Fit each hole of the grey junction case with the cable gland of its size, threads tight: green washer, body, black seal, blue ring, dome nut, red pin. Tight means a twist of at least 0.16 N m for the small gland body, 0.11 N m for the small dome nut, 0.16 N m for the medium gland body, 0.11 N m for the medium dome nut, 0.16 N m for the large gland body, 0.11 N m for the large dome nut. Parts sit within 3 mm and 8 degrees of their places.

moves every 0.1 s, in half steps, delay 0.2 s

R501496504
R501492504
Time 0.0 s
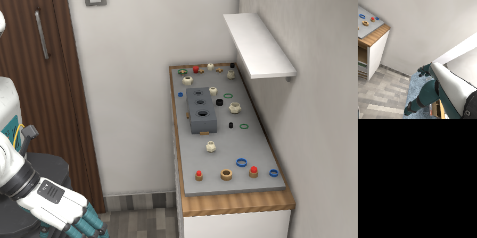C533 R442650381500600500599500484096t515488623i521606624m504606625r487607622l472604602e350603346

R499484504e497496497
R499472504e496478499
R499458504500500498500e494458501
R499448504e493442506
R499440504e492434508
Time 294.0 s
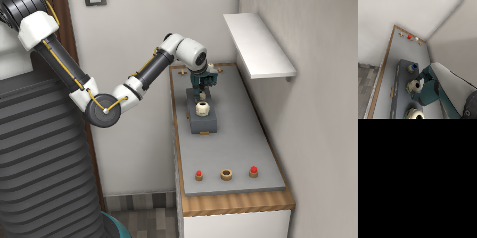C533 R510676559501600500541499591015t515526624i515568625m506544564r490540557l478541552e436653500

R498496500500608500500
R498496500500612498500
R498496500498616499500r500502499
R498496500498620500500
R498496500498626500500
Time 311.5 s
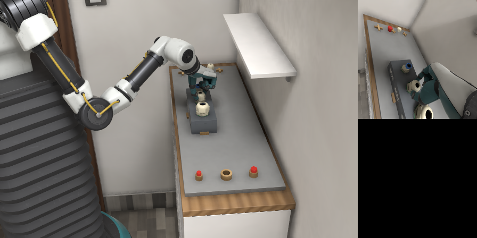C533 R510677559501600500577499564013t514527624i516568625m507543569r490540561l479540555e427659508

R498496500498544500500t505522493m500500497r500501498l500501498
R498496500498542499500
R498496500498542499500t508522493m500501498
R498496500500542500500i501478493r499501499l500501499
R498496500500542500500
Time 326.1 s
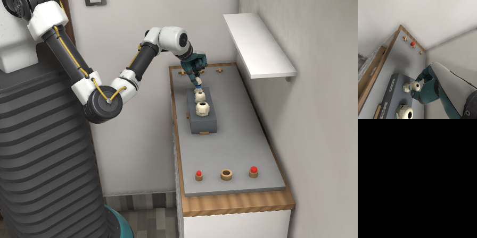C533 R508671576530595492526500597011t515529624i515565625m507545563r490543556l478542551e437650503

R504498499500500502500
R508500498505500511500
R510500498507500523500
R510502498510500533500
R508502500510500535500
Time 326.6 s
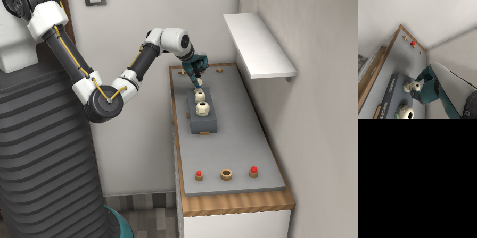C533 R509672576527596493526500597011t515529624i515565625m507545563r490543556l478542551e438649502

R506504501507500529500
R502504501505500521500
R499506502503500512500
R498508500
R498510500
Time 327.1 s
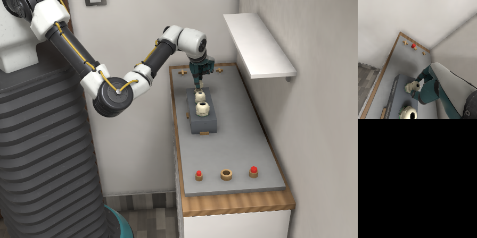C533 R510674576503600499526500597011t515529624i515565625m507545563r490543556l478542551e446643501

R498510500
R499506502
R499498502
hold
R500498502
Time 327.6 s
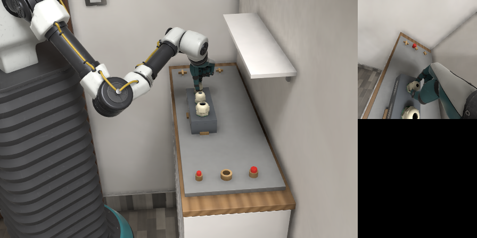C533 R510676576501600500526500597011t516529624i515564625m507545563r490543556l478542551e446643502

hold
hold
hold
R498498500500514500500
R498500500502532500500t500518495i503483495
R498500500500564500500t500515496i503485496
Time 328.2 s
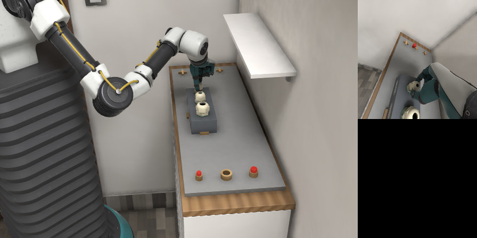C533 R510676576501600500526500596011t516528625i515564625m507545563r490543556l478542551e446643501

R498500500500592500500t499513496i502487496
R498500500500610500500t500511497i501488497
R500500500502616500500t501510497i501490497
R500500500500616500500t501511497i501489497
R500500500500620500500
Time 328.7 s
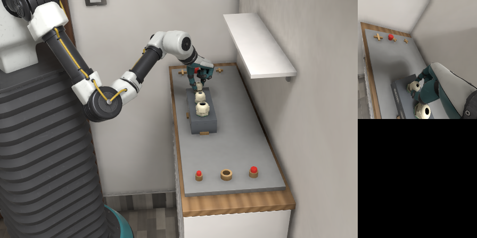C533 R509676576501600500579499561012t514528624i515565626m507545563r490543556l478542551e436653507

R498500500498622500500t502517496i502485496
R498500500498624500500t502519494i503484495
R498500500498626500500i503484495
R499500502498626500500t502517495i502485495
R499498502498596500500t501509498i500492498
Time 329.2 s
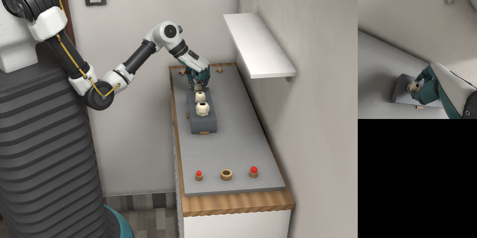C533 R510676575501600501594500467011t514528624i516564625m507545563r490543556l478542551e425661540

R499496502498536500500t501500500i499500500
R498494500498472500500t501498500i500502500
R498496500498418500500t502496500i501504500
R496496499498388500500t502495500i501506500m500500502r500499502l500499501
R496496499500376498500t501495500i500505500m500499506r500496503l501497503
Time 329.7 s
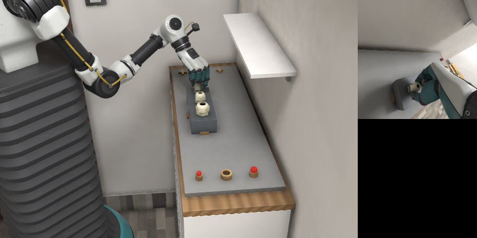C533 R510676576501600500577500436015t513525624i515566626m507545563r490543556l478542551e428657553

R498494499500376498500t500498500m500500506r500499505l500499504
R498496500500378500500t500501500i499501500m499500506r500499504l500499503
R499496502500378500500m499500505r500501505l500501504
R497496503500382500500m500499504l501499504
R496496501500384502500t500505500i500494500r500499504l501499504
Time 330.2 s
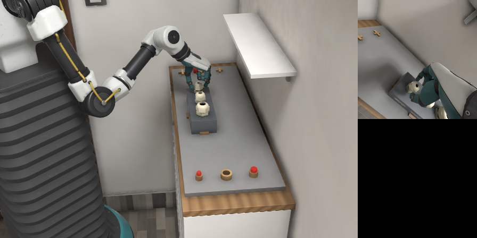C533 R510676575501600499595499530021t515521624i515572626m506544571r490541561l478540555e427660526

R496494501500386502500m500500502
R496494501502394501500t500505500i500494500
R499494502502438501500t500504500i500499499
R499496502502494501500t500502500i500495499
R497498503502552501500t501508498i502489497m500500498r500501498l500501498
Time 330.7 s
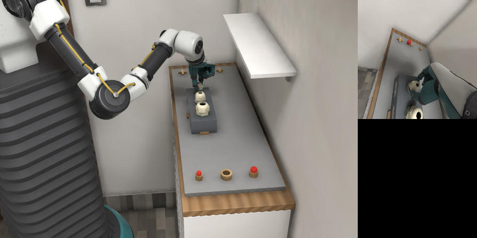C533 R510676575502600499534500594013t515527624i515568626m506543574r490540566l479539560e443645501

R496498501502588500500t501514496i502483496m500500497r500500497l501500497
R498498500502608500500t502516495i502483495m500500497r500500497l501500497
R498498500500616500500t503517495i502483495m500500497r500500497l501500497
R499496502500618500500m500500497r500500497
R499496502500618500500m500500497r500500497l500500498
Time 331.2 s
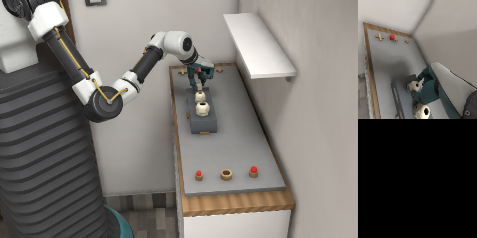C533 R510676575501600501578499563011t514528624i515565625m506544571r490540563l479539557e436652506

R499498502500620500500m500500497r500500497l500500498
R499498502498624500500
R499496502498626500500m500500497r500501498l500501498
R499496504498628500500
R499496504498602499500t501509498i501491498m500500499
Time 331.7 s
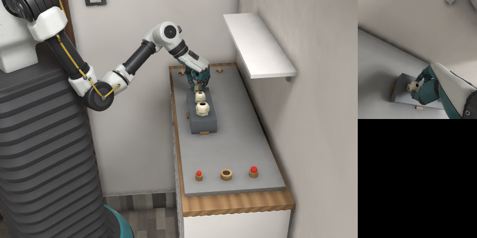C533 R509676575500600501595500469011t514528624i515565625m506544567r491540559l479539553e425661539

R500496502498544499500t500501500i500499500m500500502r500499501l500499501
R500496502500478500500t501498500i500502500m500500502
R500496500500422502500t502496500i500504500
R498496499498392500500t502495500i500506500m500500502r500500502l500500502
R498496499498376499500m500499503
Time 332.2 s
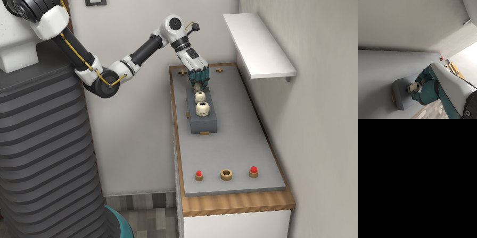C533 R510676576501600500576500435014t513526624i515566626m507544567r491540559l479539553e428657553

R496496501500376498500i500502500m500500505r499500505
R496496501500376500500m500500505r499501504l500500502
R496496501500378500500t500501500m500500502r500501503
R496496501500380500500m500500502r500500502l500500502
R497496503500384500500t501505500i500494500r500500502l501500503
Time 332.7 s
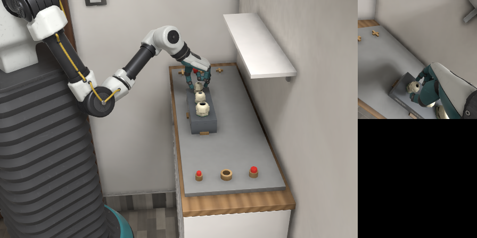C533 R510676575501600499596499528021t514521624i515572626m507543573r490540564l478539556e427661527

R499496502500388502500t500505500
R499496502500394502500t500505500i500494500
R498494500502434501500t500501500i500496499
R498496500502488501500t501507498i502490497m500500499r500500499l500500499
R498498500502546501500t501513496i502485495m500500497r500500497l500500497
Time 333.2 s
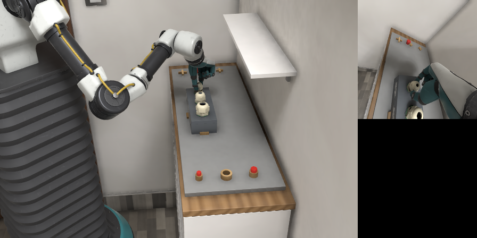C533 R510676576501600499536500593014t515526625i515567626m507543574r490540566l479539559e443646502

R498498500500586500500t501509498i501490498
R496496501502606500500t501506499i501493499m500500497r500500497l501500497
R498496500502614500500t501508498i501491498m500500497r500500497
R498498500500616500500t502511497i502488496m500500497l501501498
R499498502500620500500t502512497i502486496m500500497r500500497l500500498
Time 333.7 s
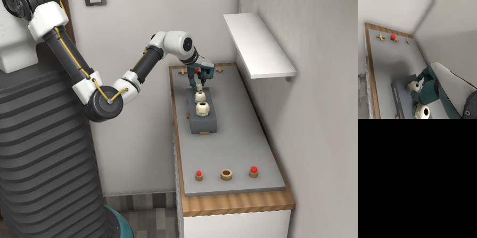C533 R510676575501600501577499564012t515527624i515566626m507543570r490540562l479539556e437652506

R499496502498622500500t501515496i502485495m500500497l500500498
R499496502498624500500t502515496m500500497r500501497l500500498
R499496502498626500500m500500497
R499496502498626500500r500501498l500501499
R499496502498604499500t501509498i501491498r500500499
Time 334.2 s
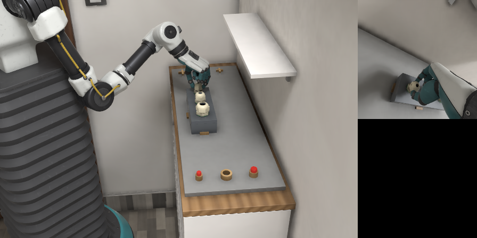C533 R510676575500600501596500471011t515527624i515565625m507543565r490541558l479540552e425661538

R499496502498550499500t500502500i500499500m500500501r500500501l500500501
R500496502500486500500t500498500i500502500l500499501
R498496500500428500500t501496500i500503500
R498496499498394500500i500503500m500500501
R498496499498378499500
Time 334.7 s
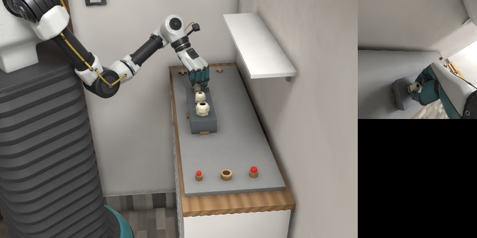C533 R510676576501600500575500434014t513525624i515566625m507543565r490541558l478540553e428657553

R498496500500376498500i500503500m500500504r500500502l500500503
R496496501500376500500m500500505r500500503
R497496503500378500500
R497496503500382500500m499500503r500500502l501500502
R497496503500386500500t501505500i500495500m499500504r500499505l501500504
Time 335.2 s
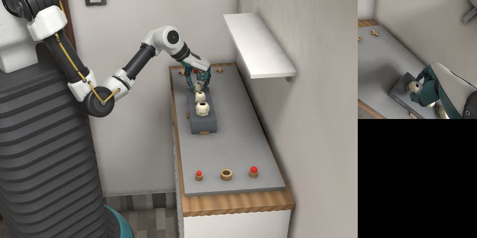C533 R510676575501600499596499527019t514522624i515571625m507543570r490541561l478539555e427661527

R498496500500388502500
R498496500500390502500i500495500
R500494502502420501500t500501500i501498500
R499494502502458501500t500506499i502490498m500501499r500501499l500500499
Rt501513497i502486496m500500497r500500497l500500497
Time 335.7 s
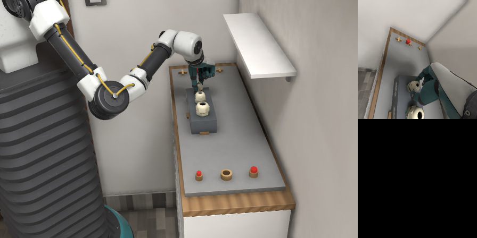C533 R510676575501600499536500593014t515526624i515568626m506543574r490540566l479539559e442646502

Rm500500497
Rt500506498i500494498m500500497r500500497l501500497
R498496500500504500500t500505499i500495499m500500497r500500497
R498496500500516500500m500500497l500500498
R498496500500538500500t501505499m500500497r499500497l500500498
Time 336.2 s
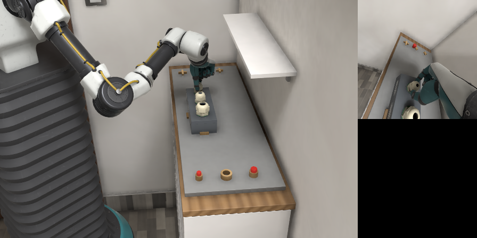C533 R510676576501600500526500597012t515527624i515566625m506543570r491540562l479540556e446643501

R498498500500570500500t501507498i501492498m500500497l500500498
R496498501500596498500
R496498501500610498500t501508499i501491498m500501498r500501498l500501498
R498498500500614500500t501510498i501489497m500501498
R499498502500616500500t501512497i501487496m500501498
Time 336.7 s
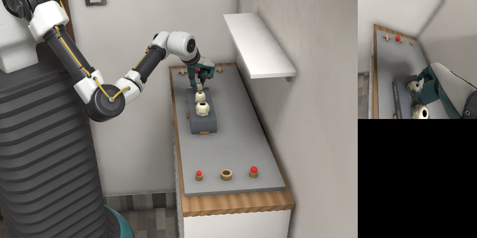C533 R510676575501600500570499572012t515528624i515566625m506543566r490540559l479540553e439650504

R499498502500618500500t501514496i502485496r500501499l500501499
R499498502498622500500t501516495i502484495
R498496500498624500500t502517495i503484495r500501499
R499496502498624500500r500501499
R499496502498622500500t501515496i502486496
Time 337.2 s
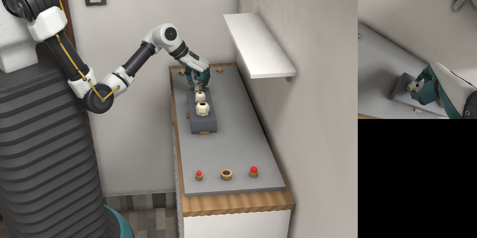C533 R509676575500600501598500482012t515528624i515565625m506545563r490541557l478541551e425661535

R499496502498582499500t500507498i500494498
R499496502498524499500t501500500i499500500r500499501
R498496500498458500500t501497500i500502500
R498496499499410502500t502496500i500504500
R498498499498384500500t501497500
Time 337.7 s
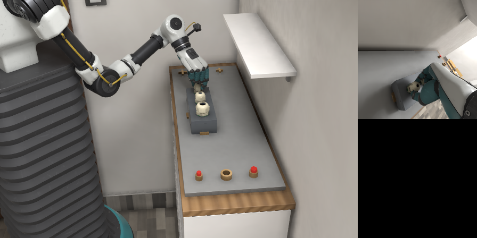C533 R510676576502600500569499428014t514526624i515566625m506545563r490541557l478541551e428657554

R498496499500376500500i500503500m500499502r500500502l500499501
R498496500500374500500t500499500i500502500m500499506l500499504
R496496501500376500500
R497498503500378500500m500500505r500500502l501499504
R497496503500382500500m500499503l501498503
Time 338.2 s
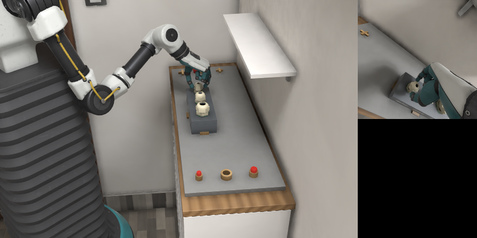C533 R510676575501600499599499514019t515523624i515571625m506543567r490541559l478540554e426661532

R497496503500384500500t500504500i500496500m500500505r500499507l501499504
R496496501500388502500
R498496500502402501500t500504500i500496500
R499496502502450501500t499503500i500501500l500500501
R499496502502504501500t500503500i500501500
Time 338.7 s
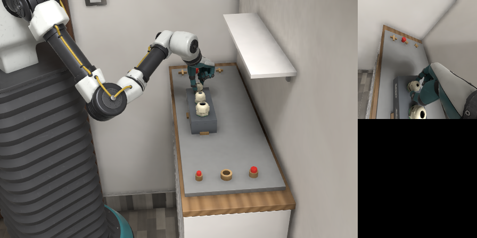C533 R509676575501600499545501589015t515526624i515569625m506543574r490540566l479539559e440648503

R496498501500558502500t500499500i500498500
R496498501502592500500t501506498i501491498m500500499r500500498l500500499
R499498502502610500500t502513496i502485496m500500497r500500497l501500497
R499498502502616500500t502517495i502483495
R499496502500618500500t502516496m500500497r500500497l501501497
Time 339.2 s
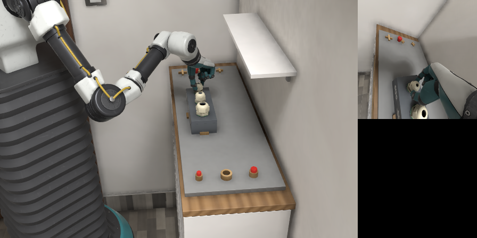C533 R509676575501600500567499574013t515527624i515568625m506543573r490540565l479539559e439649503

R499498502500622500500m500500497r500500497
R499498502498622500500m500500497r500500497l500500498
R499498502498624500500m500500497r500500497l500500498
R500496502498626500500
R500496502498628500500t501515496i502486496m500500498r500500498l500500498
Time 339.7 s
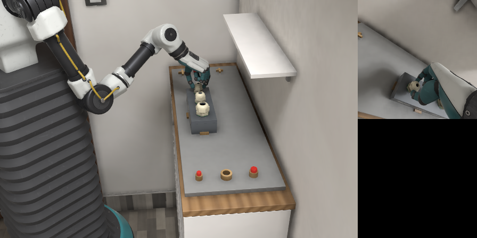C533 R509676575500600501599500485012t515528624i515567625m507544568r491540561l479540555e425661534

R500496502498590499500t501507498i501493498m500500499r500500499l500500499
R499496502498530499500t501500500i500501500m500500501r500500501l500500501
R498496499498464500500t501498500i500503500
R498496499498416500500t501498500i500504500
R498496499498388500500i500502500
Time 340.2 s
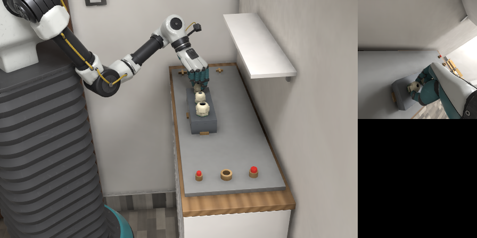C533 R510676576501600500569499428014t514526624i515567625m507544567r491540559l479540554e428657554

R498496499500376500500t500499500
R498496500500374500500
R498496500500376498500
R497496503500380500500
R497496503500384500500t500499500m500500502r500500502l500500501
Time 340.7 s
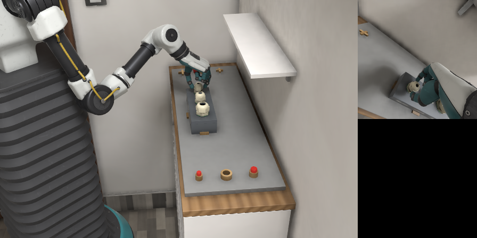C533 R510676575501600499599499513018t515524624i515570625m507544568r491540560l479540554e426661532

R497496503500386502500t500504500i500497500m500500507r499500506l500499505
R498496500500388502500
R498496500500400502500t500504500
R499496502502444501500t500501500r500501501
R499496502502498501500t500507498i501491498m500500498r500501498l500501499
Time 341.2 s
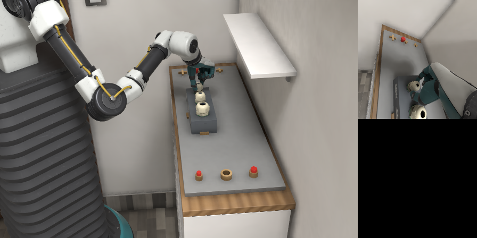C533 R509676575501600499547501588015t515526624i515569625m507543574r490540566l479539559e440648503

R499498502502556501500t501514496i503486496m500500497r500500497l501500497
R496498501502592500500t501516496i503485496m500500497r500500497l501501497
R496498501502610500500t502516496m500500497r500500497
R498496500500616500500m500500497r500500497l501500498
R500496502500618500500i501486496m500500497r500500497l500500498
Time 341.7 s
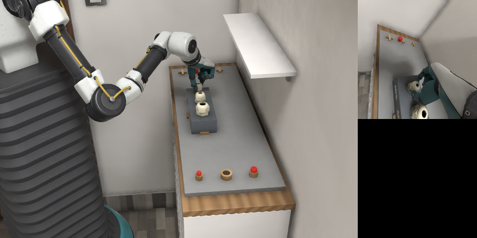C533 R509677575501600500566499575011t513528624i516566624m507543571r490540563l479540556e439649503

R500498502500620500500t504514496m500500497r500500497l500500498
R499498502500622498500
R499496502498624500500t504516495i501486496m500500497r500501497l500501498
R499496502498628500500
R500496502498628500500m500500497l500501498
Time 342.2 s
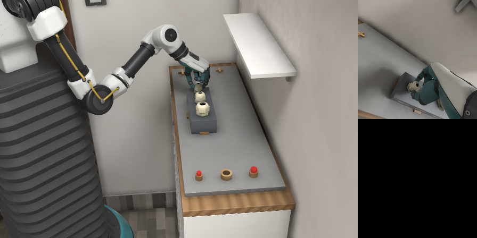C533 R509677575501600501599499488011t514528624i516565624m507544567r490540559l479540554e425661533

R500496502498596499500t502508498i501493498m500500499l501500500
R500496502498538499500t500501500i501500500m500500502r500499501l500499501
R498496500498472500500t500498500i500503500m500500502
R498496499498420500500t500497500i500503500r500500501
R498496499498390500500i500502500
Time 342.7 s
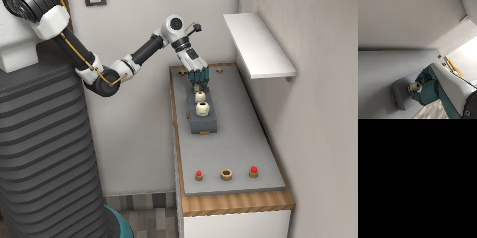C533 R510677576501600500569499428013t514527624i516566625m507543565r490540558l478540553e428657554

R498496499500376500500
R498496500500374500500t500501500i500499500
R496496501500378498500t500499500i500499500m500500502r500500501l501500501
R496496501500380498500t501499500i500501500m500500505r500499503l501499502
R497496503500382500500i500503500m500500506r500498503l501498503
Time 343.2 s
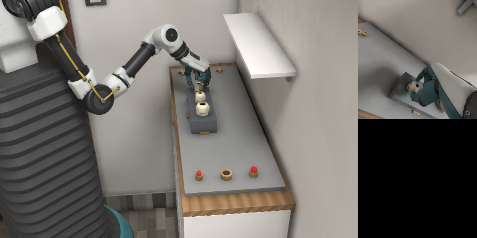C533 R510677575501600499599499511017t514524624i515568625m507544566r490540558l478540553e425661533

R497496503500384502500t501504501i500498501m499500506r500500506l500499506
R499496502500388502500i499498501
R498496500500396502500t500505500i499497500l500501503
R500494502502428501500t500502500i500499500
R499494502502464501500t500507498i501493498l500501499
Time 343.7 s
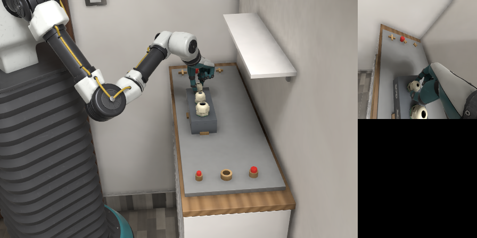C533 R509677576502600499548500588014t515526625i515568626m506543574r490540565l479538559e439649504

R498496500t501513497i502487497m500500497r500500498l500500497
Rt501518494i502483495r500500497l501500497
Rm500500497r500500497l501501497
R498496500500506500500t501517495m500500497r500500497l501501498
R499496502500518500500m500500497r500500497l500500498
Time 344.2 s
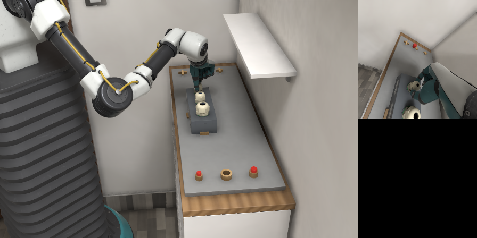C533 R509677575501600500526500597010t516529624i515566625m506543571r490540563l479539557e445643501

R499496502500544500500m500500497r500500497l500500498
R498498500500576500500
R498496500500600500500m500500497r500501497l500501498
R499496502500612500500
R500496502500616498500i503484495m500500497l500501498
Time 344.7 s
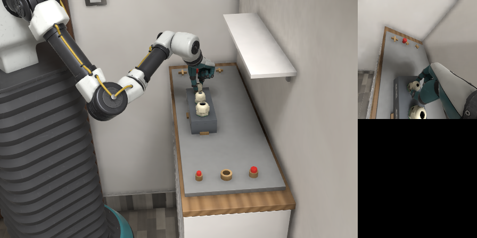C533 R509677576501600500558500582010t515529624i515566625m506543567r491540559l479540554e441647502

R500496502500616498500m500501498r499501499
R500496500500618498500
R500498500500622500500
R500496502498624500500m500501499r500501499l500501499
R500496502498626500500
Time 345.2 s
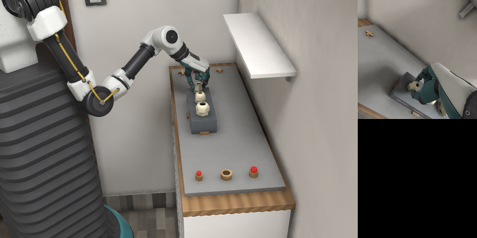C533 R509677575501600501600499499011t515529624i516565625m506544563r490541557l478541551e426661529

R499496502498620500500t502514496i501488497
R498496500t501505499i500495499l500499500
R498496500498510500500t501499500i500501500m500499501r500499501l500499501
R498496499498446500500t501497500i500503500
R498496499498404500500t502496500i501504500
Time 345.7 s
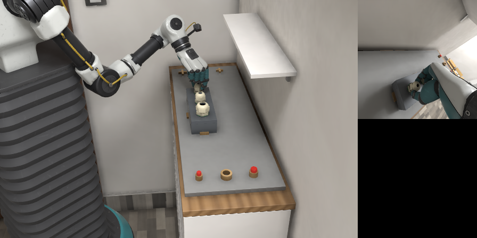C533 R510677576501600500567499425013t513528624i516566625m506545563r490542556l478542551e428657554

R498496499498380500500t501497500
R498496499498374500500
R498498500500374500500i500499500
R498498500500376500500t499498500i499500500m500500503r500500502l501499502
R497496503500380500500t500499500i499501500m500500506r500499504l501498503
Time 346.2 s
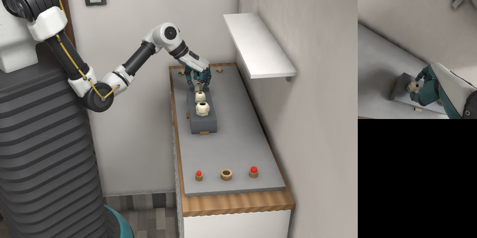C533 R510677575501600499600499498019t515523624i516570625m506544564r490541557l478541552e425661537

R497496503500382500500t500502500i499501500m500499509r500499508l501498507
R497496503500384502500t500506500i499496500m500500508
R498496500500388502500i499496500l500500504
R498496500502410501500t500505500i500496500r500500502
R499496502504460501500t500502500
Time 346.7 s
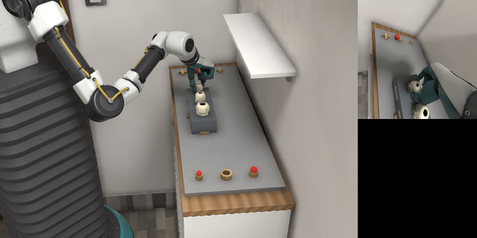C533 R509677575501600498557501582015t515526624i515569625m506543573r490540565l479539559e438651506

R499498502502516501500t501508498i502492498m500500498r500500499l500500499
R496498501500568500500t501514495i502486496m500500497r500500497l501500497
R497498503500598500500t502517495i502485496m500500497
R497496503502612500500i502484495m500500497r500500497l501501497
R499496502502614500500m500500497r500500497
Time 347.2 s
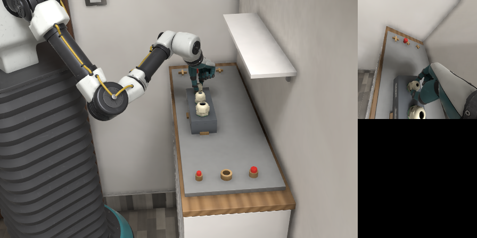C533 R509677575501600499556500583011t514529624i516566625m506544572r490540564l479539557e441647502

R499496502500616500500t503516495m500500497r500500497l500500498
R499496502500620500500m500500497r500500497l500500498
R499496502500624498500
R500496502498626499500t503517495m500500497r500501497l500501498
R500496502498626500500
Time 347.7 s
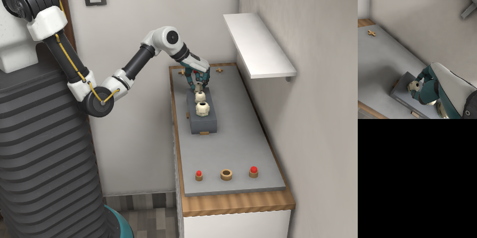C533 R509677575500600501600500502011t514529624i516565625m506544567r490540560l479540554e426661528

R500496502498622500500t503515496i501488497m500500498
R500494502498580500500t501506499i500495499m500500501r500500501
R500494502498520499500t500499500i500501500r500499501l500499501
R500496500500454500500t501497500i501503500
R498496499500406500500t501497500i500504500
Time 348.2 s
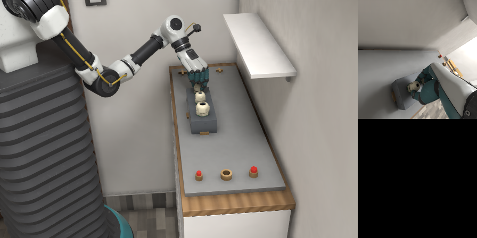C533 R509677576501600500567500425012t513528624i515566625m507544565r490540558l479541552e428657554

R496496499498382500500i500503500
R496496499498376499500i500501500
R498496500500376498500
R498496500500376500500i500499500
R499496502500380500500t501498500i500501500m500500504r500500503l500500502
